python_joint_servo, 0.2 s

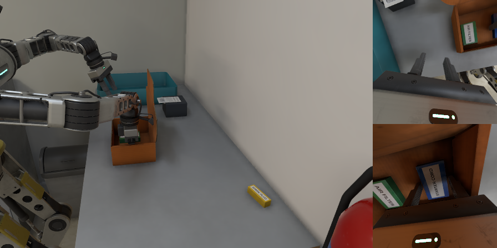R joints 82 6 -101 72 85 -76 68, 469 17 20, 0 0 -100, -1 -100 0, 67. L joints 96 76 -91 130 75 -81 27, 407 290 177, 38 2 -92, -43 -88 -20, 45. Torso joints 391. Base. Camera 439 -877 562, 24 87 -43, 97 -25 3
right.servo_j([1.424, 0.104, -1.759, 1.261, 1.490, -1.333, 1.195])
right.gripper.move(0.067)
left.servo_j([1.676, 1.320, -1.587, 2.260, 1.312, -1.411, 0.468])
left.gripper.move(0.045)
torso.move(0.391)
base.move(0.000, 0.000, 0.000)

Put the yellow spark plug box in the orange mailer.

right.servo_j([1.428, 0.106, -1.756, 1.266, 1.492, -1.337, 1.196])
left.servo_j([1.677, 1.316, -1.586, 2.258, 1.319, -1.413, 0.450])
